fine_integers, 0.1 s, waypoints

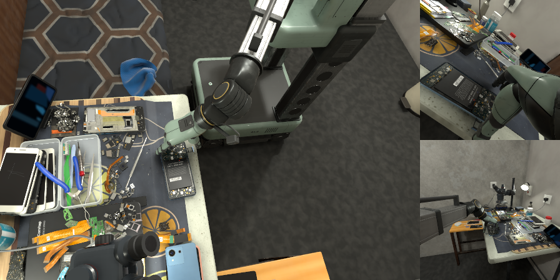R 475 532 18, 4 0 -100, 100 7 4, 70, tips 15 -11 123, 15 104 124, 6 43 74, -10 40 66. Camera 540 828 725, -20 -40 -90, -97 17 14
47537,53221,1820,21187,22827,406,7028,1506,-1139,12325,1521,10434,12418,646,4345,7408,-1016,4046,6554

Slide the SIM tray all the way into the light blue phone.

47599,53213,1325,21188,22824,407,7017,1489,-1149,12354,1525,10425,12437,648,4355,7372,-1018,4045,6564
